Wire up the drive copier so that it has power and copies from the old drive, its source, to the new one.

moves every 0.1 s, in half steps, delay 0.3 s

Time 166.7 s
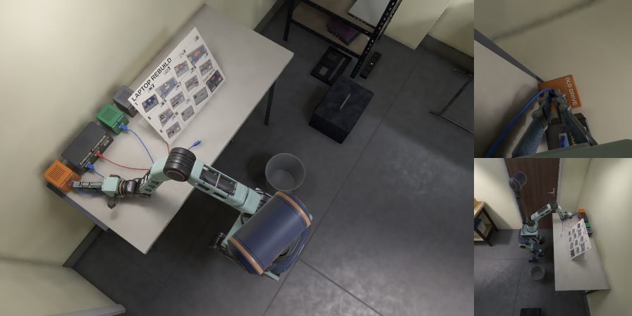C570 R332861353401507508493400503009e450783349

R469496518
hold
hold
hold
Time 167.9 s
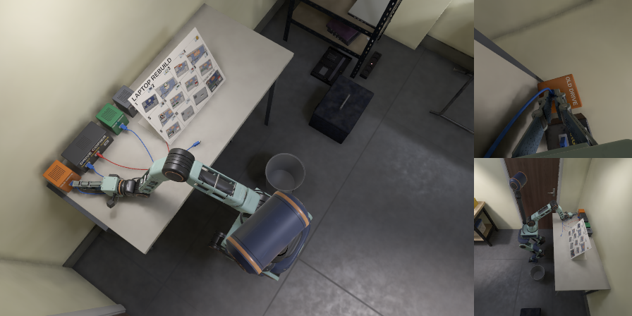C570 R331861353401507508494400503009e449783348

R502498500
R500498500500500500512
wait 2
R500502500
R502502500
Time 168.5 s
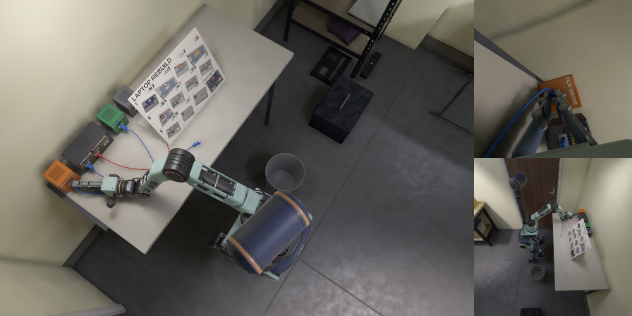C570 R331860353401507508494400503013e449783348

R510500500
R522496498
R536490497502500500500
R546484496506500497500
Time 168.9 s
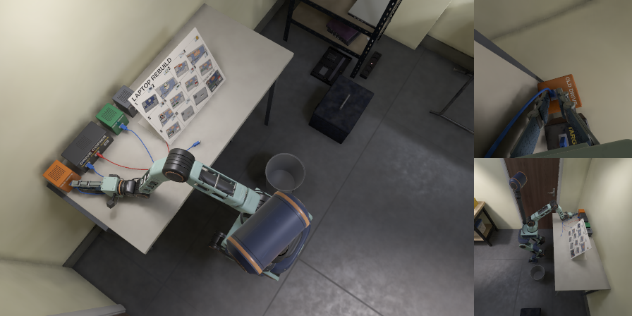C570 R332861353401507508494400503021e449783348

R544472498513500492500
R538458499518500489500
R528454499522500486500
R520456498521500484500
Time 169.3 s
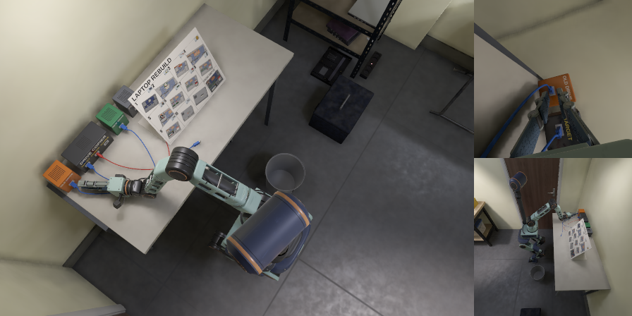C570 R340858352401509509491400500021e453778348

R514462497520500486500
R510472500514500489500
R504486499509500494500
R502494500
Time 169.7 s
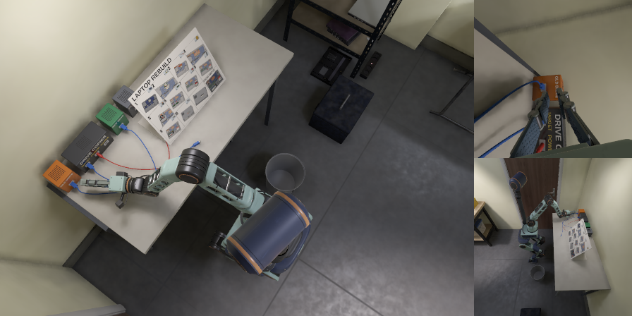C570 R346848352402517511481403484021e463765341

hold
hold
R519494490500504498507
R541488482500510498500
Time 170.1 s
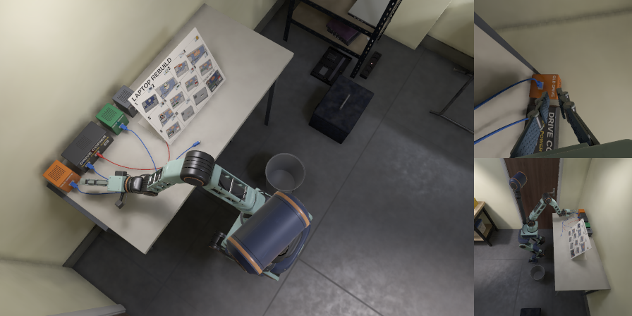C570 R347845352403520512477405479021e467761338

R560484483500520498500
R566490494501530494500
R561494501502534489500
R554496508502536487500
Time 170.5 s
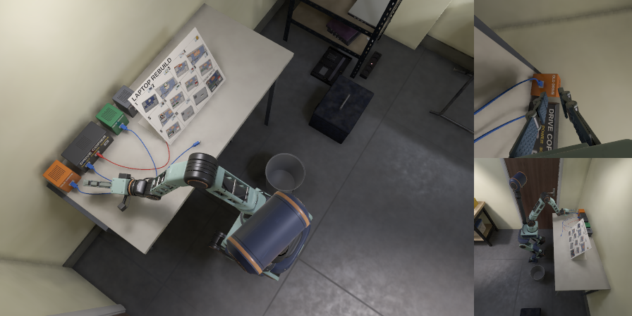C570 R353844350404521517476405480028e470759336

R551500513500536488500
R554502515499534486500
R554500519499534484500
R557500520499534482500
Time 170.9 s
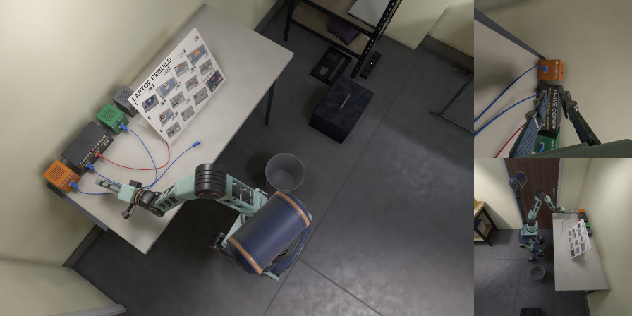C570 R366842350413528540464407487028e478753326

R557502522498532480500
R558502526498530478500
R560502530496530476500
R561502532496530476500
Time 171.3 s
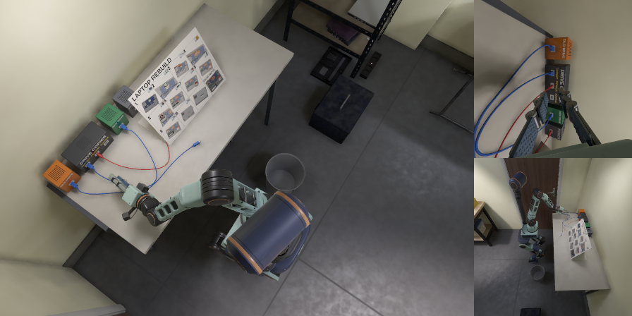C570 R378843354429538560451413499028e484750320

R561504534495528474500
R564504537493526475500
R564502539493526475500
R564502541493526473500
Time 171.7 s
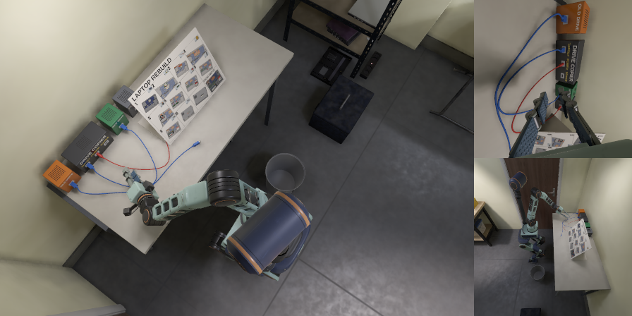C570 R392844361452551571438423513028e489748319

R563504543491524473500
R565504543489522474500
R565502545489522472500
R566502547489522472500
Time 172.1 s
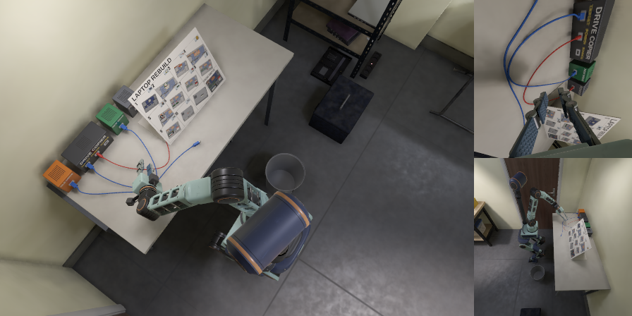C570 R406844369477562575428437530028e491747321

R566502547489520472500
R566502547489518472500
R564502547489518472500
R564500549489520472500
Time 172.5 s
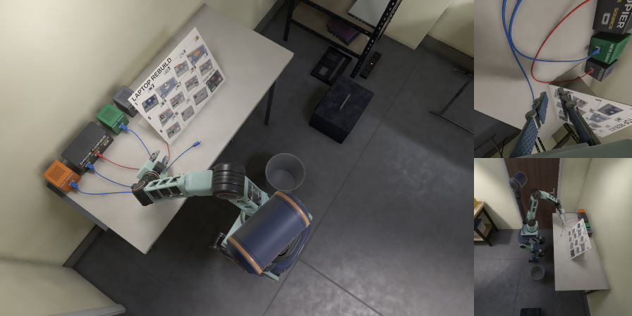C570 R421845379502571570423456547028e492747324

R564500549489520472500
R560502548487518472500
R552504541489516476500
R545506536492514479500
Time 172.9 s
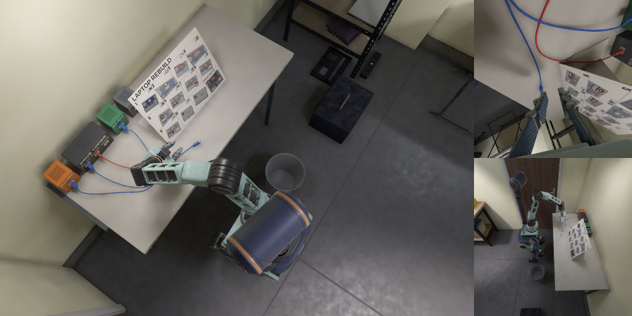C570 R435845389527574561424478561028e489748328

R534510528495510483500
R524514522496508489500
R514508512499504494500
R505502503
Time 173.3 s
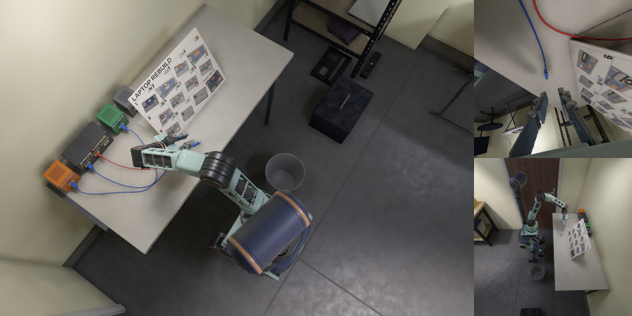C570 R446846398547572551429496570028e484751334

hold
hold
R498514498507502493500
R497530496516504485500e446526496
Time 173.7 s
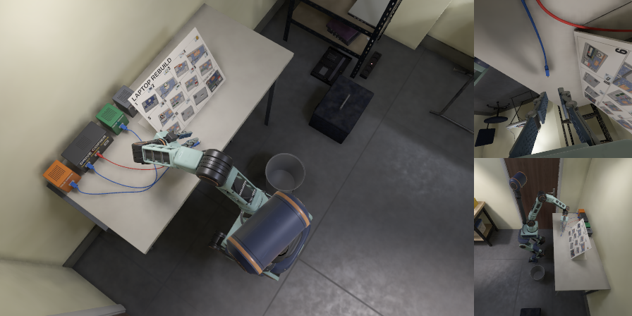C570 R449848400551571549431500572028e481753336

R497542494521504480500
R499546492520504478500
R499548496515504483500
R500546498510502488500
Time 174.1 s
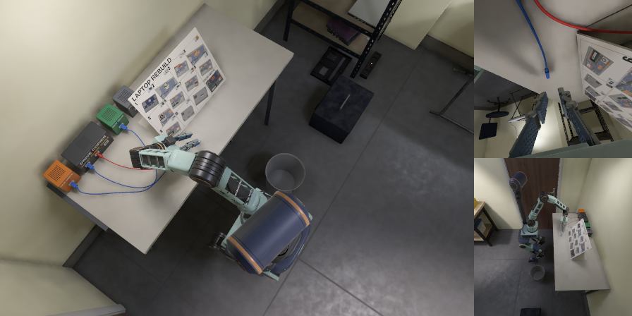C570 R448852400557563553432500573028e476755336

R502534500
R500524498
R500512498
R500506500500500500500
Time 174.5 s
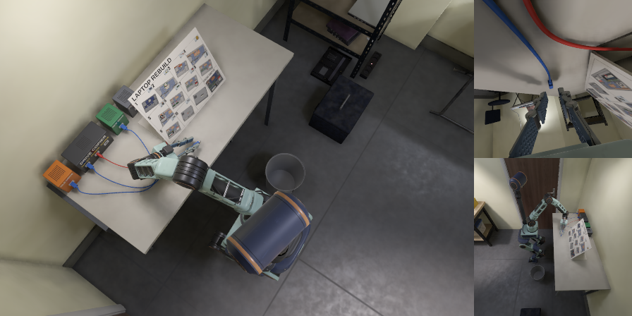C570 R448862399565550557434500575028e462765336

hold
hold
R502506502
R505514503
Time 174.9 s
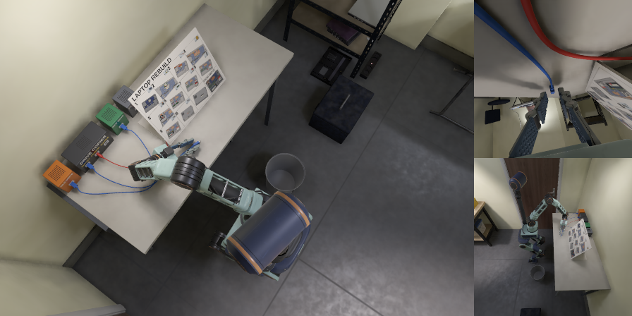C570 R448865399565550557434500575028e459767336

R505514503
R505510503
hold
hold
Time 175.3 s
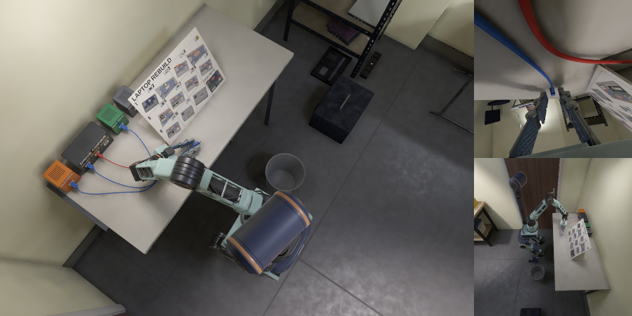C570 R449867399565550557434500575028e459768337

R500502500500500500472
hold
hold
hold
hold
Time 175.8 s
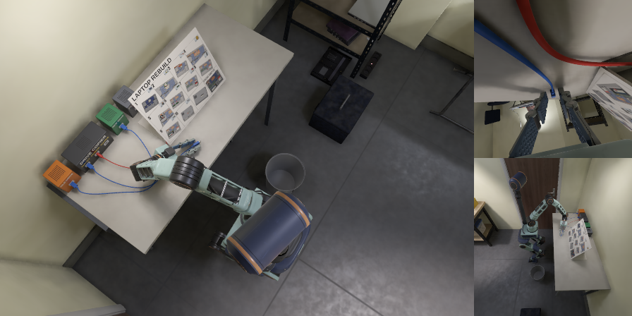C570 R449867399565550557434500575026e458768337

hold
R498498500
R489480498
R481462495498496498500
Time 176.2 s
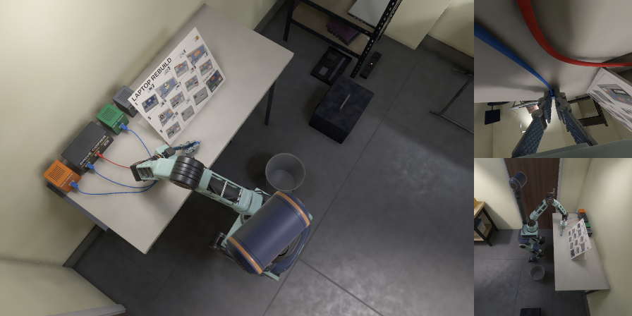C570 R449867399565550557434500575009e458768337

R472458493494486491500
R466462490493478485500
R466470490492474481500
R468476492490474477500
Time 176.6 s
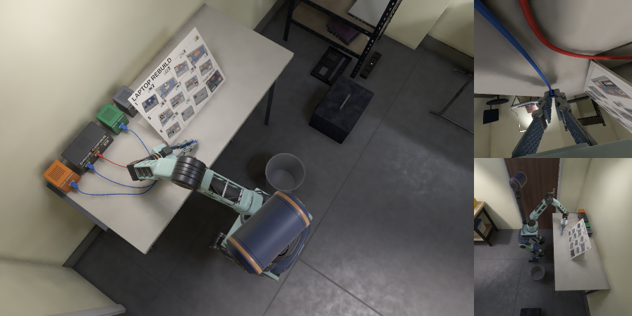C570 R446862399564550558432502573009e460767336

R466480490490472477500
R465482488492472477500
R465484488493472475500
R464486490493472475500
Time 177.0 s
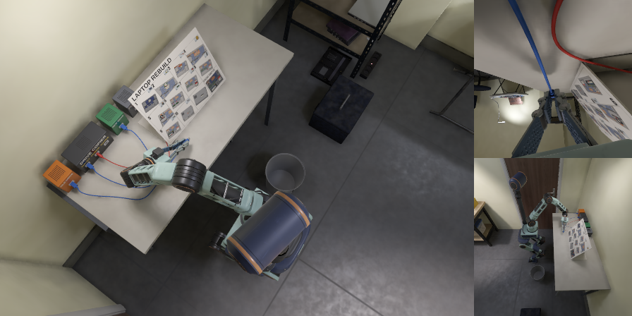C570 R439856397559545567420518558009e460765334

R462486491493472475500
R461488489493474475500
R459490489495474474500
R457490490497474474500
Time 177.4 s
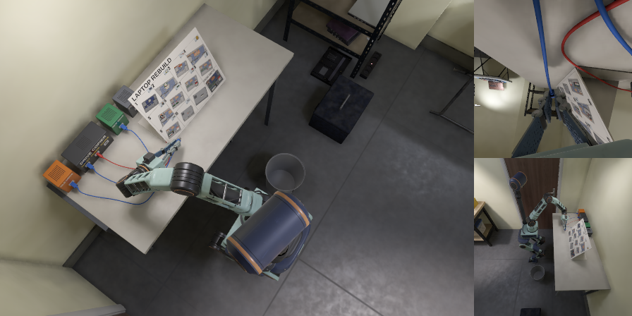C570 R431852394551539576415536538009e459766331

R457492490497474474500
R457494490497474472500
R457494490499474472500
R455494490499474474500
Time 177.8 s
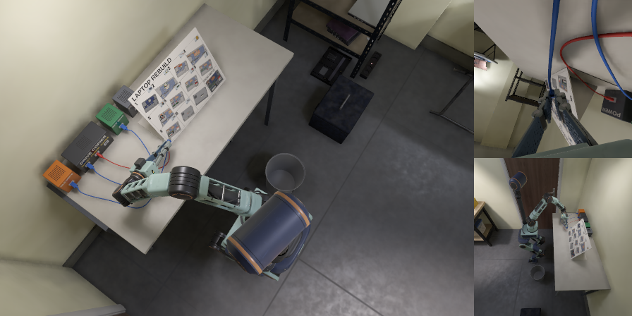C570 R421850392542533585418554520009e457768329

R456496492499474474500
R456498492499474474500
R454500492501472473500
R454500492504472475500
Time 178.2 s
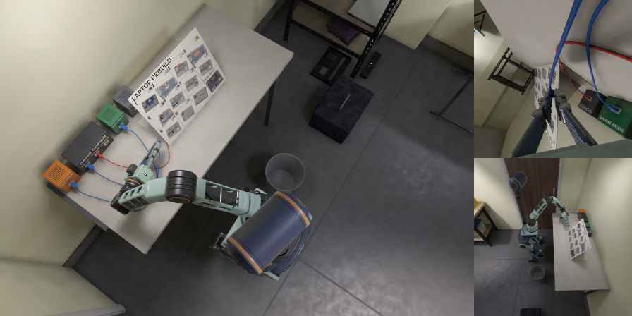C570 R412848390531526591429571504009e454770326

R454502494503472473500
R454502494503474473500
R456504494504474475500
R455504496506472477500
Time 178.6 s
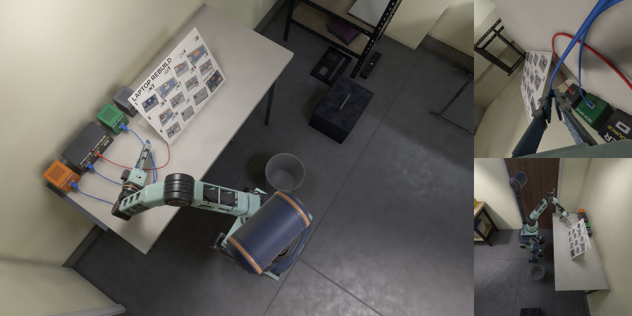C570 R402848388516520597446584492009e452772324

R455504498506470477500
R457508498506472477500
R459508497508472476500
R457510498508470476500
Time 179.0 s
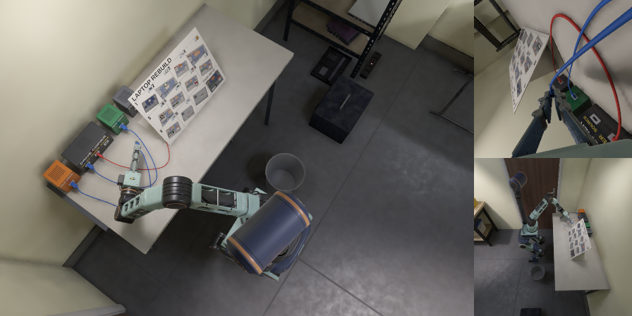C570 R392849387500515599465593486009e451774322

R459510499508470478500
R460510501509470480500
R458512502511468482500
R456516504511468482500
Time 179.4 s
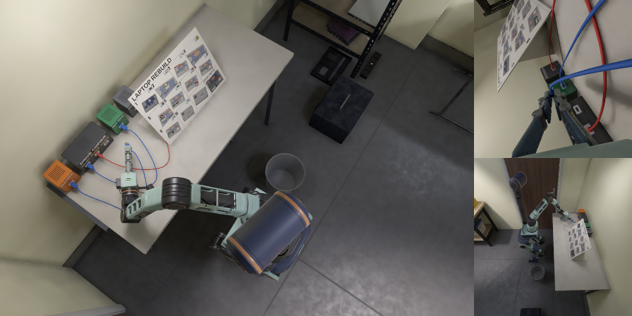C570 R382851387481511598486598486009e450775322

R453522509508476486500
R449526511504482491500
R457528512503490495500
R472522511
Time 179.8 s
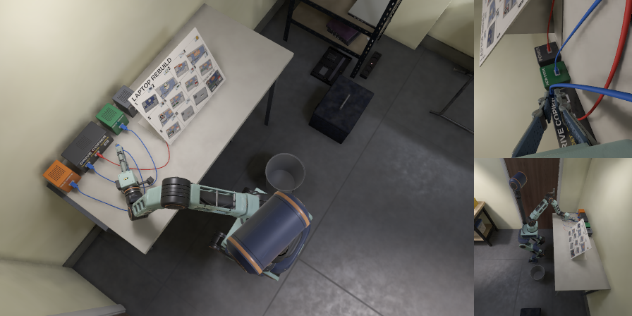C570 R373854388460507592502600493009e449776322

R485514507
hold
hold
R500498500
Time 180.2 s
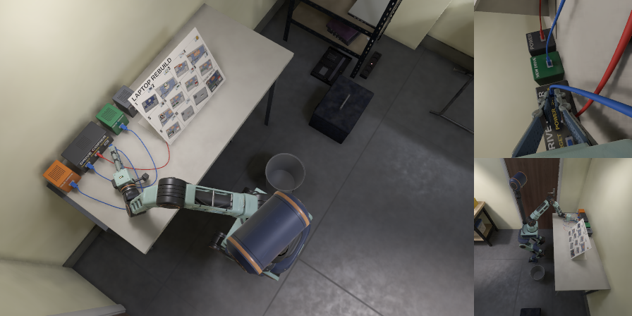C570 R364859390455507589505600495009e445782324

R498500500
R495504505
R492510510502502502500
R490508512
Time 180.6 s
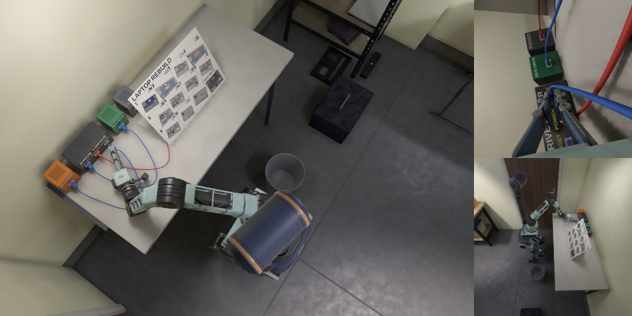C570 R364859390455507589505600495009e444782324

R489506508
R491502508
R491502506
R491500506
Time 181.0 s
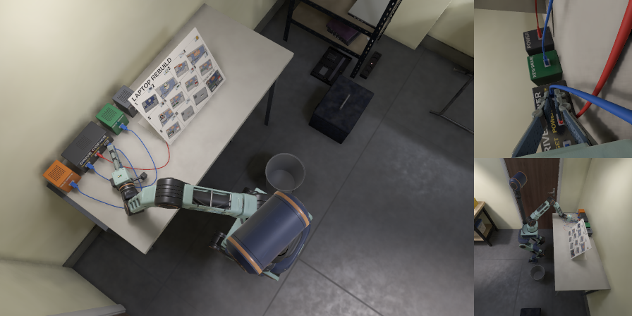C570 R362861392456505590504600496009e443785324

R491498506
R487498508
R484498511
R481496516
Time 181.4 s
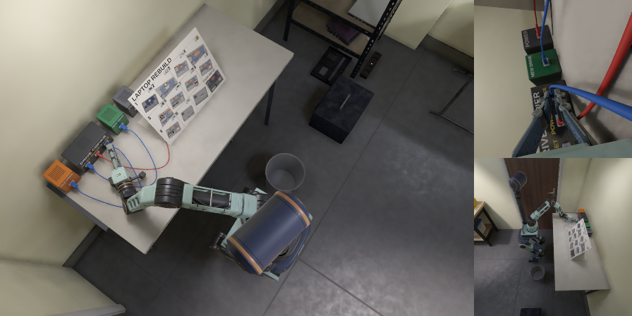C570 R361861393456506590505600496009e442786325

R477496518
R473496521
R470494524
R470494526
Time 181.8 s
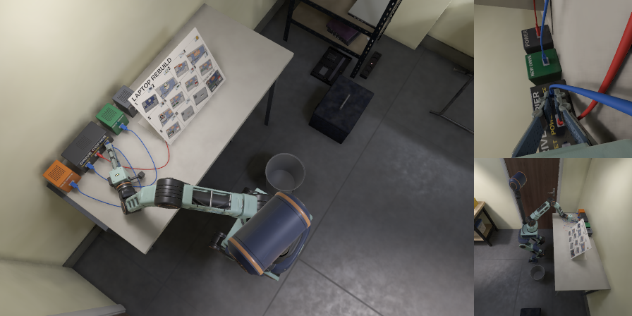C570 R360861393458506590505600495009e442787325

hold
R475494521
hold
R477494520
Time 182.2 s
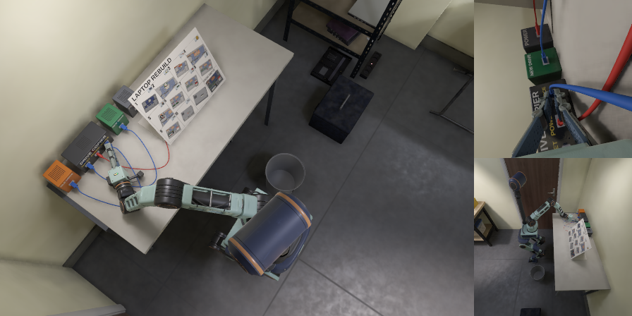C570 R359861394458507590505600495009e441788325

R484496515
R493496507
R498498502
R502498500
R504498499
hold
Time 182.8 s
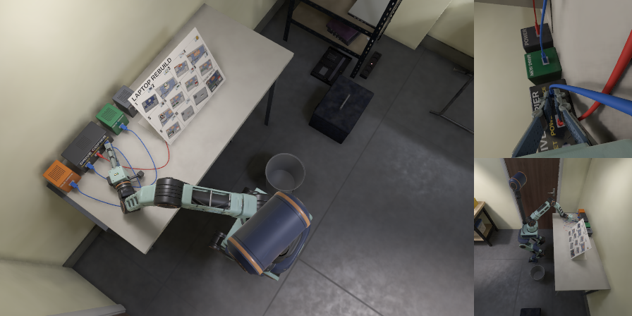C570 R359861394457506590505600496009e441787325

hold
R502498500
R500498502500500502512
hold
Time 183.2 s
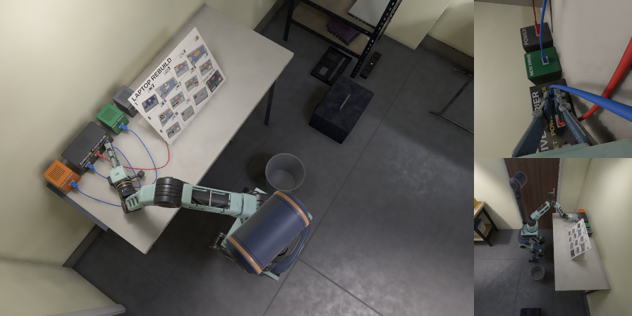C570 R359861394456506590505600496009e442787325

hold
hold
R499500496
R506500487
R512496475
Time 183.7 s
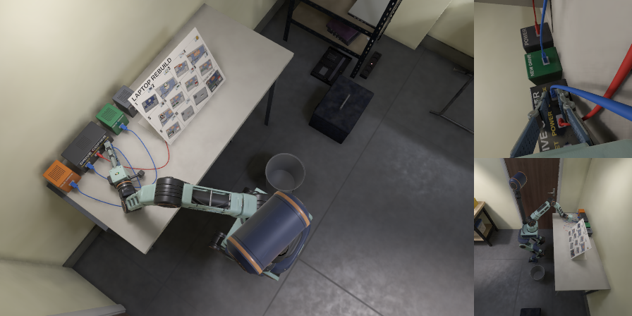C570 R359861394456506590504600496021e442787325

R519486460496502503500
R524474451491502506540
R522456455480500512540
R519444468473500519540
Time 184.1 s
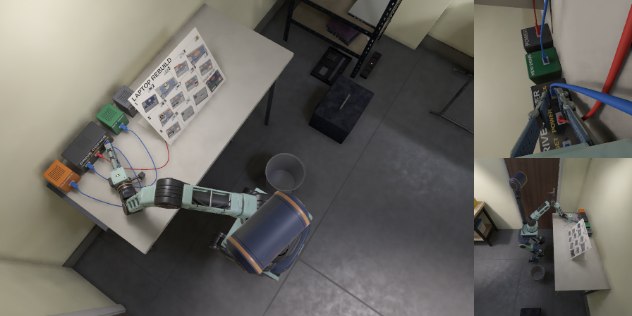C570 R361861392456506589504600496021e442786324

R520438474469502522538
R524436473469502520500
R531432472469500520500
R538432473469500520500
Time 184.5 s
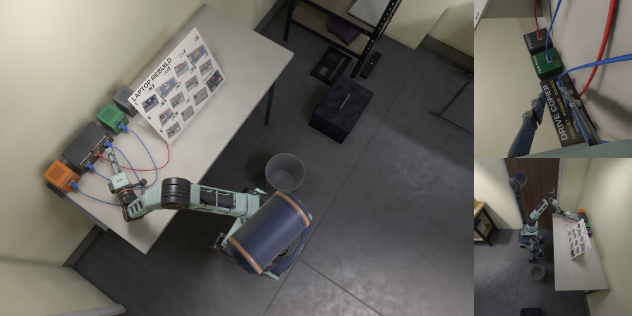C570 R365852382455513588495598482045e451774322

R541432470471500520500
R541434470471502520500
R538442475475502517500
R531452478480500514500
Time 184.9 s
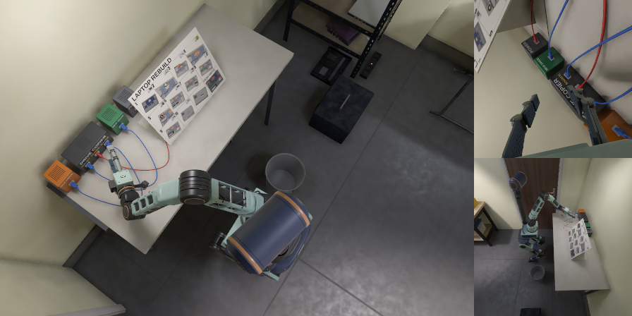C570 R372837376452527583480589460070e469758323

R521468484487500508500
R514476489491502506500
hold
R502496500
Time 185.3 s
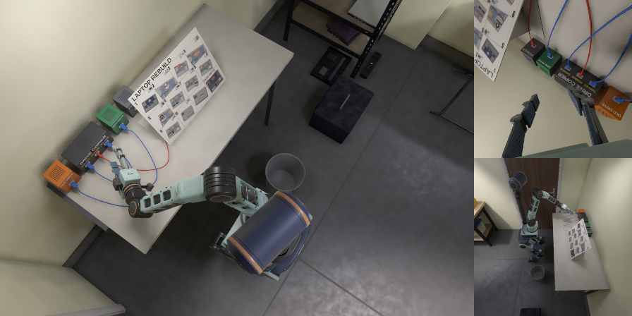C570 R380825370448535578469577444070e487748322

R500500500500500500500
R500500500
hold
hold
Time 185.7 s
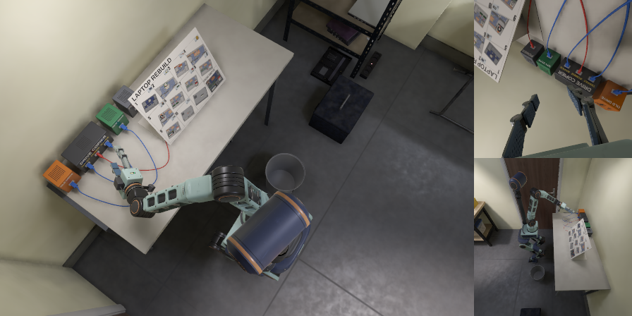C570 R382821369447537576467574441070e492747322

hold
hold
hold
hold
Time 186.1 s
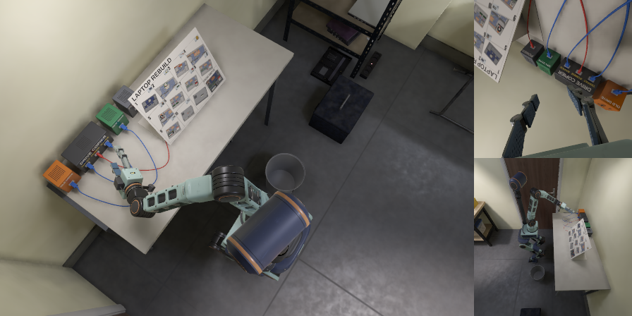C570 R382822369447537576467574441070e492747322

hold
hold
hold
hold
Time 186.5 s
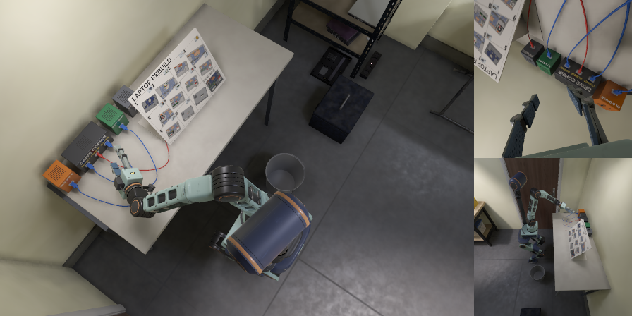C570 R382821369447537576467574441070e492747322

done
